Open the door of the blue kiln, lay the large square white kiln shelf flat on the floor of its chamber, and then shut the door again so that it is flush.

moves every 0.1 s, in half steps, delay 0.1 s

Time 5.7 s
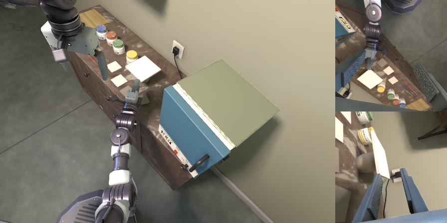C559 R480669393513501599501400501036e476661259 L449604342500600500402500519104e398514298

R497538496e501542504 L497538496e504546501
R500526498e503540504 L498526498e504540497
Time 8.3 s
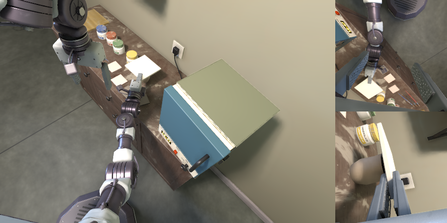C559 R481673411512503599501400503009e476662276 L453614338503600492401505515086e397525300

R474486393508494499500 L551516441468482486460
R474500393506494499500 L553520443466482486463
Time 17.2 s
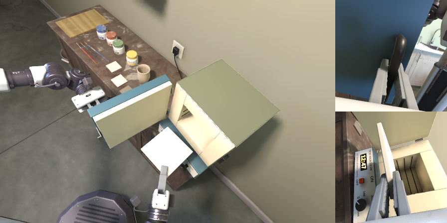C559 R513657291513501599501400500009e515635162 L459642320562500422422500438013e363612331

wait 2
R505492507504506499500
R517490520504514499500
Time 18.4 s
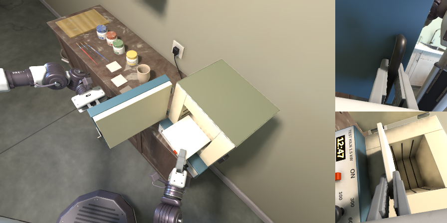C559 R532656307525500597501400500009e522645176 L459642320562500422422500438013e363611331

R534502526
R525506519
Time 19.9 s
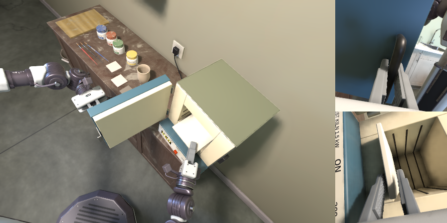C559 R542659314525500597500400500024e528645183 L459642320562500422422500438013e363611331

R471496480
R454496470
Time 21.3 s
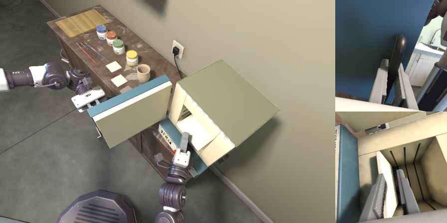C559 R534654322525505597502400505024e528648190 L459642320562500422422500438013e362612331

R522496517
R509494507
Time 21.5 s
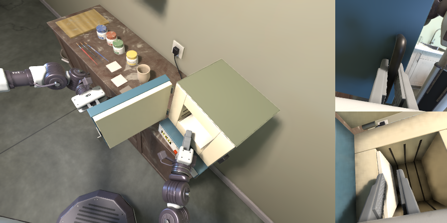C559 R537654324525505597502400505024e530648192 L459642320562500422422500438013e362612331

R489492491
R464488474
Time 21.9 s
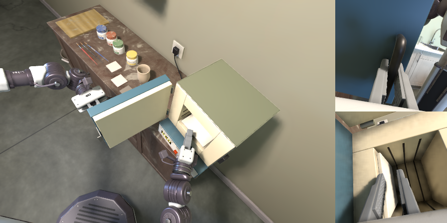C559 R538654324525506597502400505024e530647191 L459642320562500422422500438013e362612331

R456488470
R469490480
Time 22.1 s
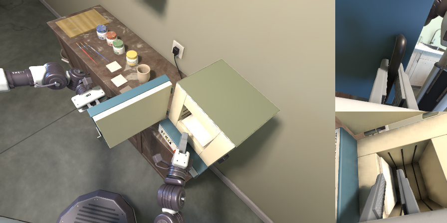C559 R532652320525506597502400505024e527649187 L459642320562500422422500438013e362612331

hold
hold
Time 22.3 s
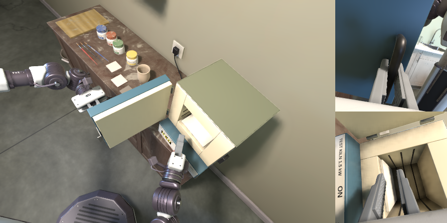C559 R528651317525506597502400505024e524649186 L459642320562500422422500438013e362612331

hold
hold
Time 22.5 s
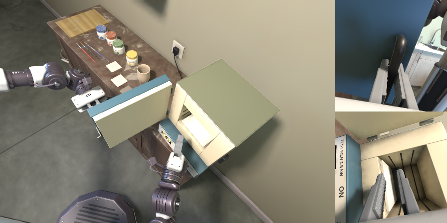C559 R528651317525506597502400505024e524650185 L459642320562500422422500438013e362612331

R485508482500498500500
R475520463500496500500
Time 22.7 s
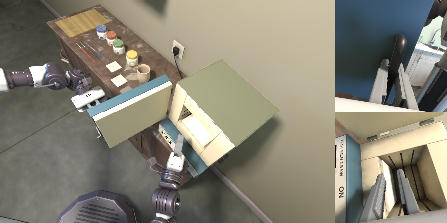C559 R528651317525505597502400505024e524649185 L459642320562500422422500438013e362612331

R464538442500494500500
R454550429500492500500
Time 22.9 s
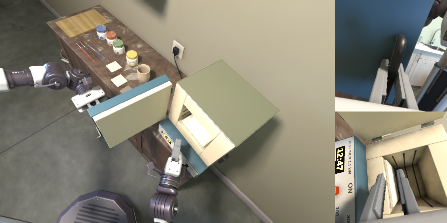C559 R526653313523506597502400506024e522648182 L459642320562500422422500438013e362612331

R447560422500490498500
R445564423502490498500e464476444 L494500497
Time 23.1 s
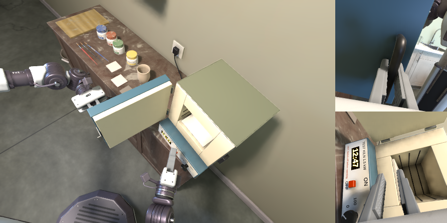C559 R520660304520506598502400506024e519646175 L459642320562500422422500438013e362612331

R444568425502490500500 L500500484
R442572429500492500500 L507500465500494500500
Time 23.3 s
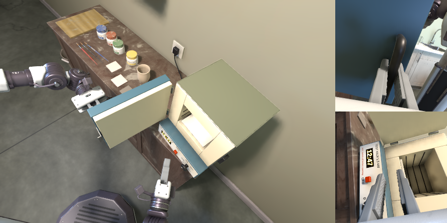C559 R517666298517506598501400505024e514643168 L459642320563500422422500437013e362612330

R440576431500492500500 L522500435500490500500
R441576433500492500526 L537500410500492500500
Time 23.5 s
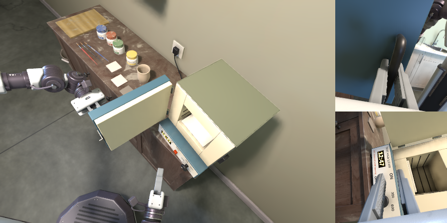C559 R511673291514505599501400505024e510642164 L460642318565500424424500435013e360613330

R443574439500492500500 L551500400500492500500
R448572444500492500500 L564500401500492500500
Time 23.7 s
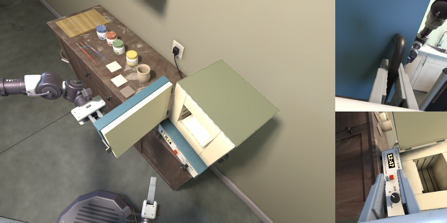C559 R505681284511505599501400505025e505642161 L464642310568500427427500432014e357616329

R458560457500494500500 L574500405500492500500
R470542472500496500500 L581500413500492500500
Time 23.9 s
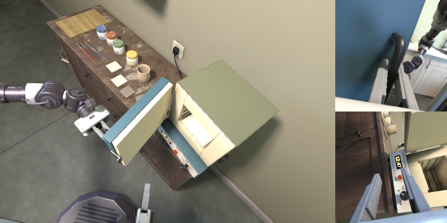C559 R498691277508505600500400505045e501642160 L472642298572500431431500428014e357620327

R484522486 L590500421500490500500
L597500429500490500500
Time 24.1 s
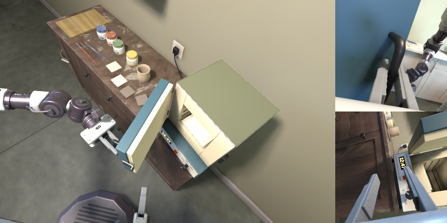C559 R495694275507505600500400505050e499643159 L480642290575500434434500425014e361623326

L605500438500492500500
L608500449500492500500
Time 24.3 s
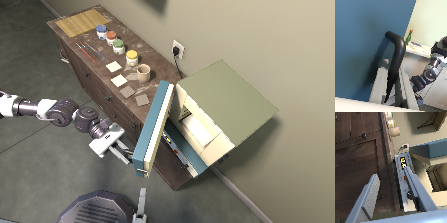C559 R495695274507505600500400505050e498644159 L488642285578500437437500422014e368627325

L610500461502490500500
L611500473502490500500
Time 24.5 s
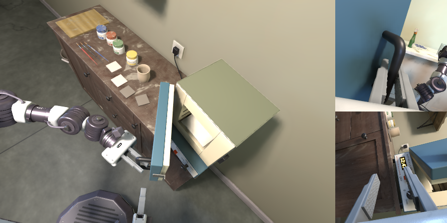C559 R495695274507505600500400505050e498644159 L499642279580500440440499420014e378630323

L613502485502490500500
L612502495502492500500
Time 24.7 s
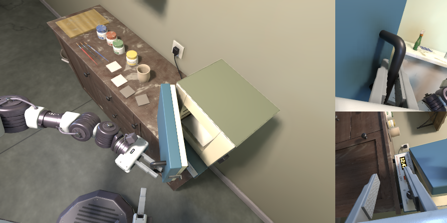C559 R495695274507505600500400505050e498644159 L511642276583500444444499417014e388632320

L605502504502492500500
L595502514502492500500
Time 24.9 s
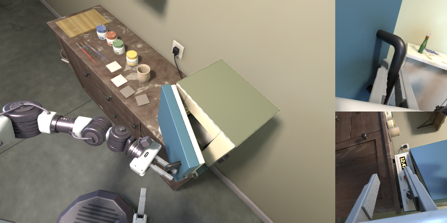C559 R495695274507505600500400505050e498644159 L526642275585499448448499415014e398633316

L569502515502494502500
R498498500 L548502516502496502500
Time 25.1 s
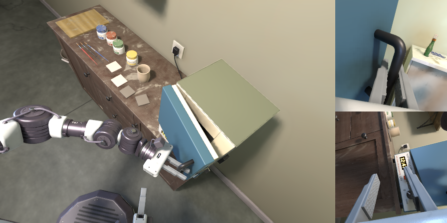C559 R495695274507505600501400505050e498644159 L533642275587499450450499413014e407633312

L530502516504498501500
L522502513502498500500
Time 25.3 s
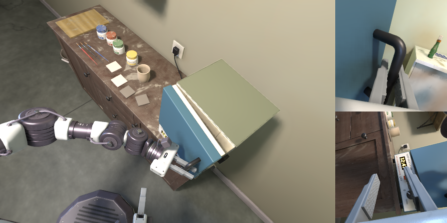C559 R495695274507505600500400505050e498644159 L540642277588499453453499412014e412632310

L516502514502496500500
L512502513502496500500
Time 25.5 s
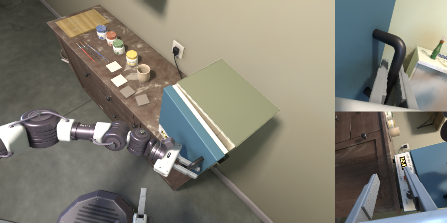C559 R495695274507505600500400505050e498644159 L543642277589499455455499411013e414631308

L510502513502498500500
L508502513502498500500
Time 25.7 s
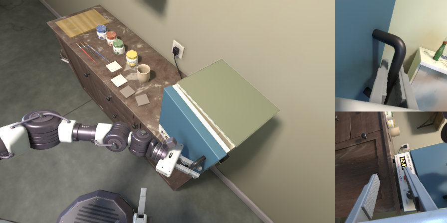C559 R495695274507505600500400505050e498644159 L544642278590499457457499410013e415632307

hold
hold
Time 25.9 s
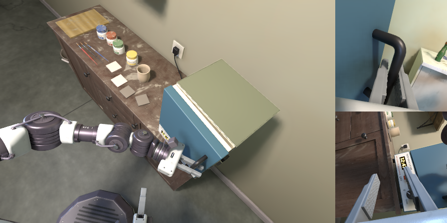C559 R495695274507505600501400505050e498644159 L546642278591499459459499409013e416632307

hold
hold
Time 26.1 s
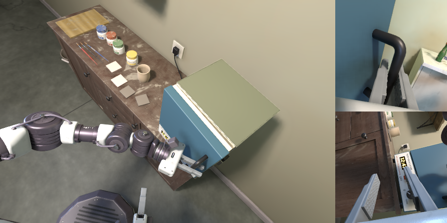C559 R496695274507505600501400505050e498644159 L546642279591499459459499409013e417632306

hold
hold
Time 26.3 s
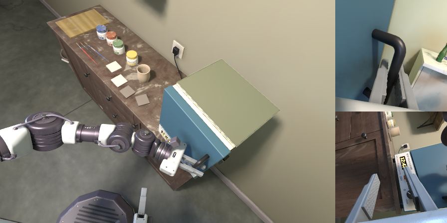C559 R496695275507505600501400505050e498644159 L547642279591499458458499409013e417631306

hold
hold
hold
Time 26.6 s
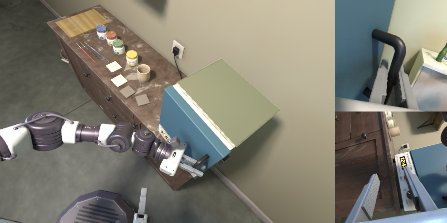C559 R496695275507505600501400505050e498644159 L547642279591499458458499409013e417631306

L494496499500500500500
hold
R496500501
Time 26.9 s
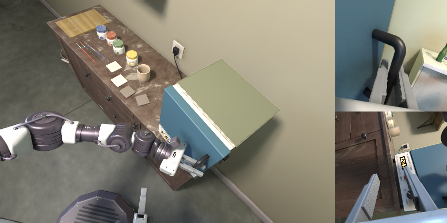C559 R496695275507505600501400505050e498644159 L547642279591499459458499409013e417631306

hold
R498498498 L497498496
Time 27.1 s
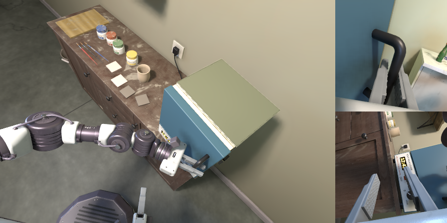C559 R495695275507505600500400505050e498644159 L547642279591499459459499409013e418631306

hold
hold
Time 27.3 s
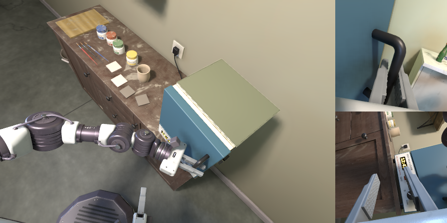C559 R495695275507505600501400505050e498644159 L547642279591499459459499409013e418631306

hold
L498498498
hold
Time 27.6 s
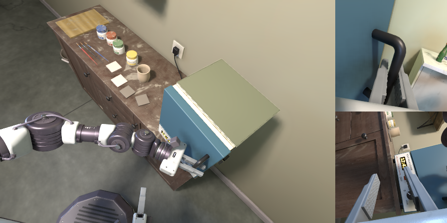C559 R495695275507505600500400505050e498644159 L547642279591499459459499409013e418631306

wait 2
L499498496500500500514
hold
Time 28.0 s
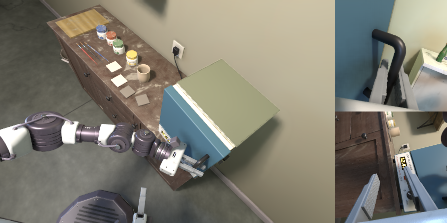C559 R495695275507505600500400505050e498644159 L547642279591499459459499409013e418631306

hold
hold
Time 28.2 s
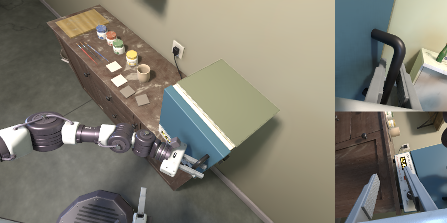C559 R495695275507505600500400505050e498644159 L547642279591499459459499409024e418631305

L494498501
L473500510502502500500
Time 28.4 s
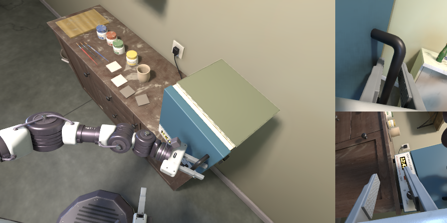C559 R495695275507505600500400505050e498644159 L547642278591499459459499409028e418631305

L450500519
L433500525
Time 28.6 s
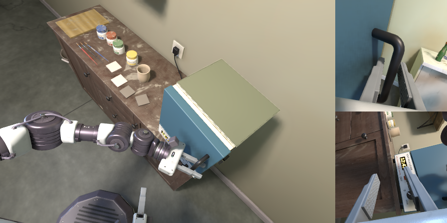C559 R495695275507505600501400505050e498644159 L545642280591500458458500409028e417631307

L425498524500502500500
L416498517
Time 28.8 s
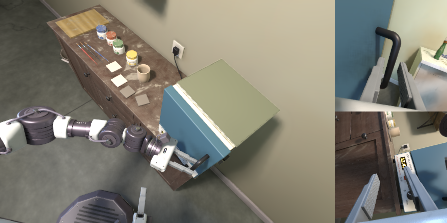C559 R495695275507505600500400505050e498644159 L537642283591500458458500409028e410632311

L408498508500502500533
L405500498
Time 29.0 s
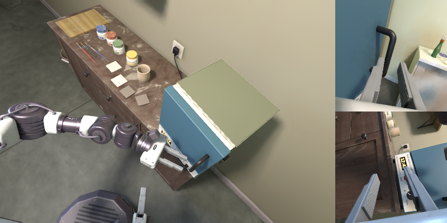C559 R495695275507505600500400505050e498644159 L529642285591500458458500409028e402633315

L408500494
L426498492
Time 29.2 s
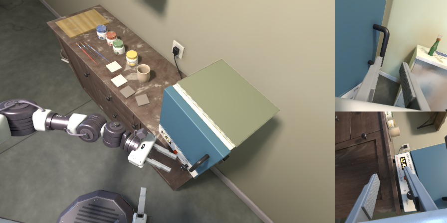C559 R495695275507505600500400505050e498644159 L519642284590500457457500410040e393634318

L449498493
L473500495
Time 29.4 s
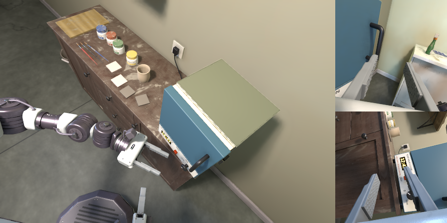C559 R495695275507505600500400505050e498644159 L513642284591500457457500409053e385635319

L490500497
hold
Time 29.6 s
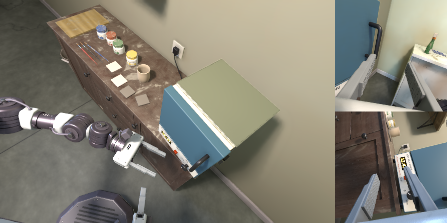C559 R495695275507505600500400505050e498644159 L510642284590500457457500410061e382635320

hold
hold
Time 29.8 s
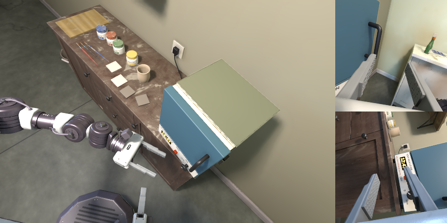C559 R495695275507505600501400505050e498644159 L510642284590500457457500410061e382635320

hold
hold
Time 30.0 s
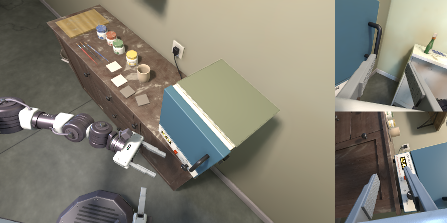C559 R495695275507505600500400505050e498644159 L510642284590500457457500410061e382635320

hold
hold
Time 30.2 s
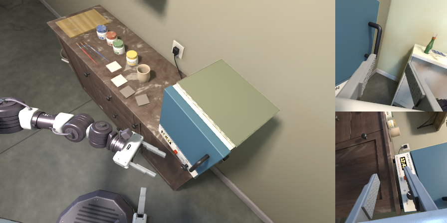C559 R495695275507505600500400505050e498644159 L510642284590500457457500410061e382635320

hold
hold
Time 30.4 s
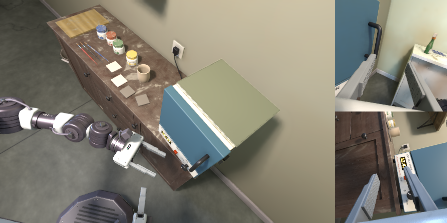C559 R495695275507505600500400505050e498644159 L510642284590500457457500410061e382635320

done
